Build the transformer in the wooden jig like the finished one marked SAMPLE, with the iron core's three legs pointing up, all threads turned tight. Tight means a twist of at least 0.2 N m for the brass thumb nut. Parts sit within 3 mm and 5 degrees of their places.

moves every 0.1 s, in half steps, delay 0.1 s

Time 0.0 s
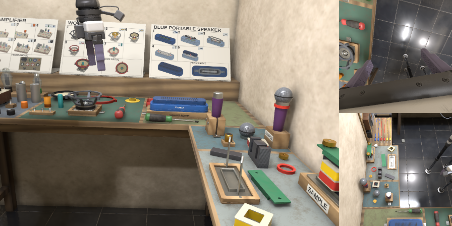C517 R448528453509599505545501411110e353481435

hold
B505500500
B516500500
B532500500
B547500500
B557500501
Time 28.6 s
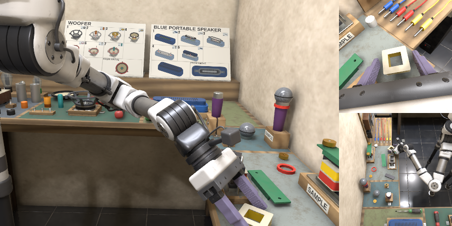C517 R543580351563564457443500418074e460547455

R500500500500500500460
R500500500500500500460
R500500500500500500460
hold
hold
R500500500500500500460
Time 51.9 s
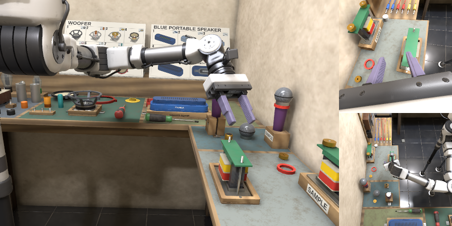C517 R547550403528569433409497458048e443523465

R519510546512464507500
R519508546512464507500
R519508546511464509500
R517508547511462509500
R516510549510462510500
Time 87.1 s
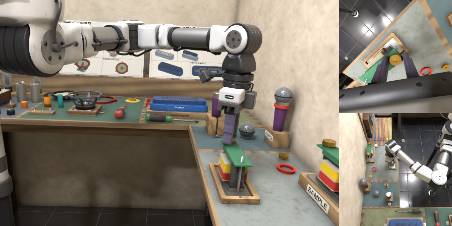C517 R539561400499600500536500593033e471505460

R498500499500380500500
R500500500502378501500
R500500500500378500500
R501500498500380500500
R500500500500380500500e501494498
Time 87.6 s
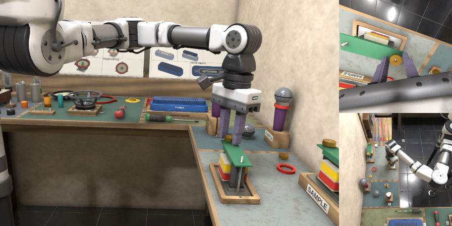C517 R539561400499600500438500578033e471503460

R500500500502380501500
R500500500500380500500
R500500500500380500500
R500500500500378500500
R500500500502378501500
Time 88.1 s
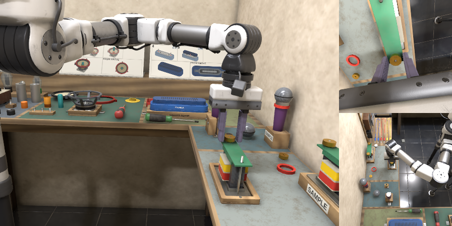C517 R539561400499600500401499486033e471500460

R500500500500380500500e498490499
R500500500500380500500
R499500502500380500500
R500500500502380501500
R500500500502380501500
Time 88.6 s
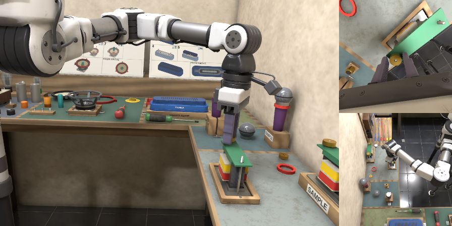C517 R539561400499600500463500407033e470496459

R500500500500380500500e499486497
R500500500501378498500
R500500500501378498500
R500498500500380500500
R500500500500380500500
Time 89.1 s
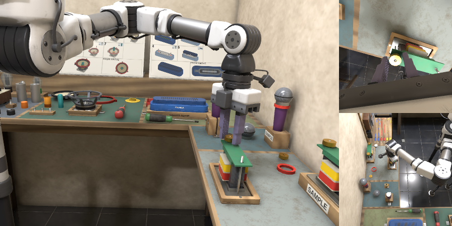C517 R539561400500600500562500422033e470492458

R500500500500380500500e500482496
R498500499502380501500
R500500500500380500500
R500500500500380500500
R500500500500386500500
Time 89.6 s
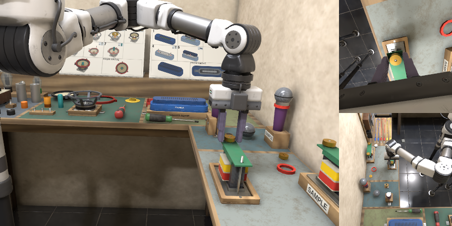C517 R539561400500600500599500514033e470486457

R500498500500426500500
R502500501500468500500
hold
R500500500500500500467
hold
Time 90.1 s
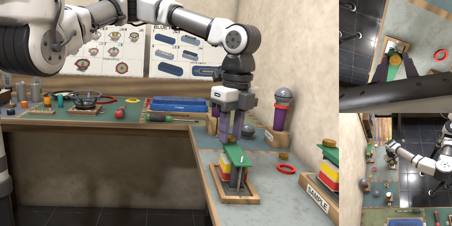C517 R539561400499600500583500555033e470482456

hold
hold
hold
hold
R500500500499546502500e501518505
R500500500499594502500
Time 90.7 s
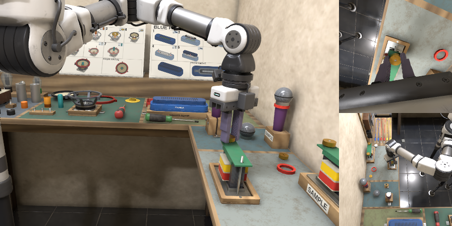C517 R539561400500600500584500554023e470482456

R500500500500620500500
R500500500500620500500
R500500500500620500500
R500500500500620500500
R500500500500620500500e501528505
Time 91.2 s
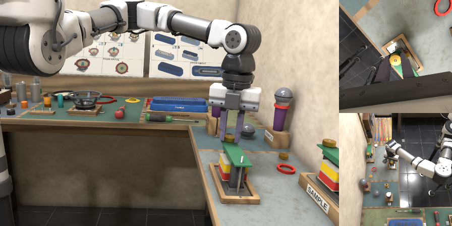C517 R539561400499600500590501457023e470488458

R500500500499620502500
R500500500499622502500
R500500500500622500500
R500500500498620499500
R500500500500620500500
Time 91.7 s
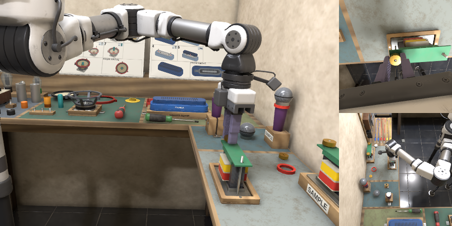C517 R539561400499600501507501400023e470494459

R500500500500620500500
R500500500499622502500
R500500500499622502500
R500500500497620501500e501524503
R500500500497620501500
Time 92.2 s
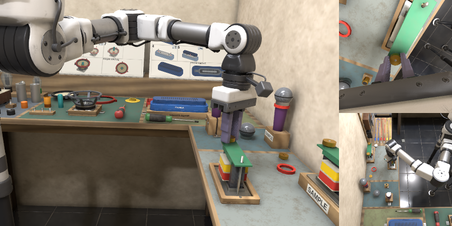C517 R539561400499600501417500444023e471497459

R500500500499620502500
R500500500500622500500
R498500499500620500500
R498500499500620500500
R498500499500620500500
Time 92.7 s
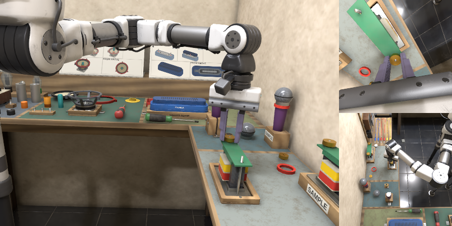C517 R539561400499600500410499543023e471501460

R500500500500622500500
R500500500499622502500e502518501
R498500499499622502500
R498500499500620500500
R498500499500620500500
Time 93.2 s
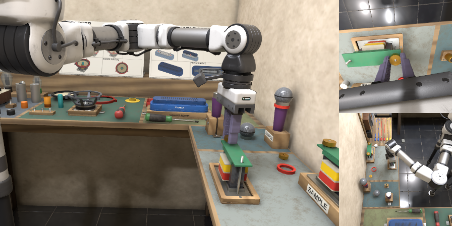C517 R539561400499600500493499600023e471504460

R500500500500612500510
R500500500500574500500
R500500500500532500500
hold
hold
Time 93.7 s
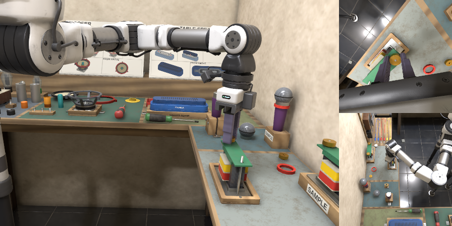C517 R539561400499600501554500584032e471505460

hold
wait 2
R502468501499494502513
R504440505501484505500
R513450514505460512500
R520486521507434520500
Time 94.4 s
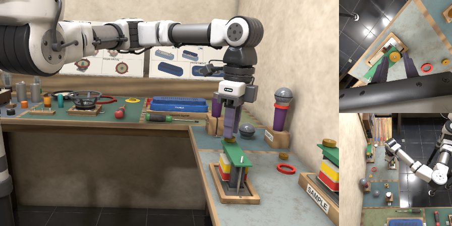C517 R540555400498600501550500587033e471502459

R527512525505420526500
R527518525504416528500
R526520522501418526500
R526518520497420526500
R525518517493424524500
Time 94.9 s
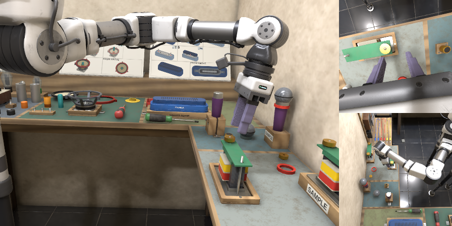C517 R546556406477597497487500599046e480499455

R524516514491428520500
R523516511488434516500
R523514511487440514500
R523512511488444512500
R523510511487446511500
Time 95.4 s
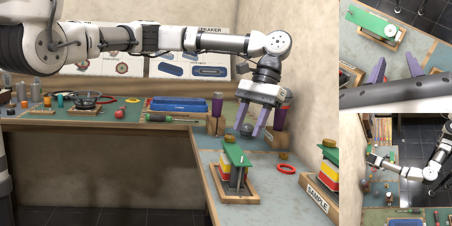C517 R552560409470591472433501574046e483505454

R524510510486450508500
R523510509486452508500
R523510509487454506500
R523510509486454504500
R522508510486456504500
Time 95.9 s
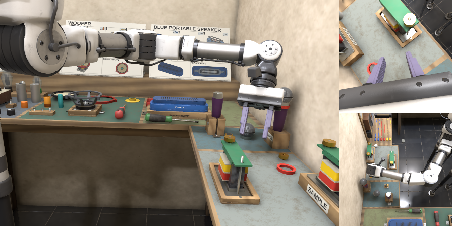C517 R558562411480584450408500538046e480511456

R520508509486458504500
R520508509487460502500
R522508510488462500500
R523506509487462499500
R523506509488462497500
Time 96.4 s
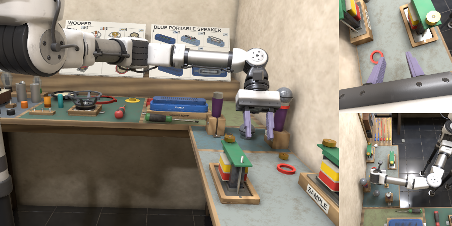C517 R563564414498578437400500503046e473517459

R522508510488460497500
R522506513488460497500
R522508513489462496500
R522506513489462496500
R522506513490460494500e460516509
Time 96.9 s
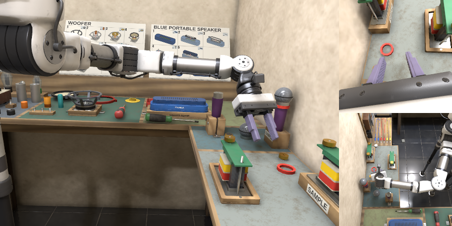C517 R569566416522570432405500469046e465523461

R522506513488460493500e460514509
R522508513489462491500
R521508515489462491500
R523506516491462492500
R522506518491460492500
